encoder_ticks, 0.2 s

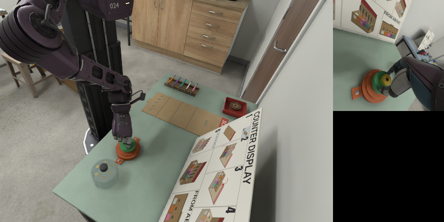R joints 76 46 -135 112 21 -72 141, 405 -248 62, -1 0 -100, 78 -63 -1, 21, tips 12 16 104, 12 63 106, 5 37 55, -8 35 48, -18 35 44. Torso joints 757. Base. Camera 709 -489 598, -39 60 -70, 78 62 10
2916,2573,512,3321,2282,1226,3651,21,12,16,104,12,63,106,5,37,55,-8,35,48,-18,35,44,757,0,0,2048

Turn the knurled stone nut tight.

2869,2699,566,3329,2077,1435,3369,22,13,15,104,12,64,106,5,36,60,-8,34,52,-18,34,47,757,0,0,2048
